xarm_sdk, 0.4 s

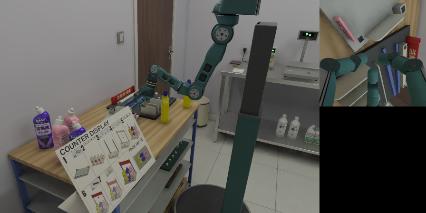R 535 54 124, 60 -13 -79, 54 -66 52, 21, tips 0 -19 152, 16 9 153, -16 9 153. Base. Camera -140 1268 718, 37 -84 -41, -91 -41 2
arm.set_servo_cartesian([534.6, 54.4, 123.7, 146.7, -19.2, 51.3])
arm.set_gripper_position(123)
arm.move_thumb(0.0, -19.2, 152.5)
arm.move_index(16.4, 9.5, 152.8)
arm.move_middle(-16.2, 9.4, 152.5)
base.move(0.0, 0.0, 0.0)

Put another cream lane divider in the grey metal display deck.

arm.set_servo_cartesian([523.6, 26.4, 126.0, 157.2, -22.3, 31.9])
arm.move_thumb(0.0, -19.3, 152.9)
arm.move_index(16.4, 9.3, 152.9)
arm.move_middle(-16.1, 9.4, 152.6)
base.move(-0.1, 0.0, 0.0)
